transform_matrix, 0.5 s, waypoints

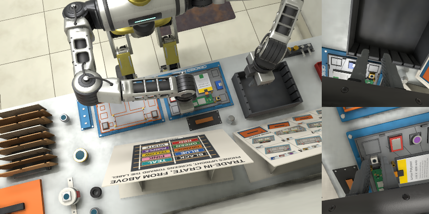R 393 63 27, 0 0 -100, -100 0 0, 20. L 381 325 96, 0 0 -100, 100 -1 0, 24. Base. Camera 668 -67 989, -29 5 -96, 25 97 -2
right matrix: -0.004 -1.000 0.002 0.393 -1.000 0.004 0.002 0.063 -0.002 -0.002 -1.000 0.027; gripper: 0.020
left matrix: 0.007 1.000 0.004 0.381 1.000 -0.007 -0.001 0.325 -0.001 0.004 -1.000 0.096; gripper: 0.024
base: 0.000 0.000 0.000

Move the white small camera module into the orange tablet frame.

right matrix: -0.004 -1.000 0.003 0.395 -1.000 0.004 0.002 0.061 -0.002 -0.003 -1.000 0.017
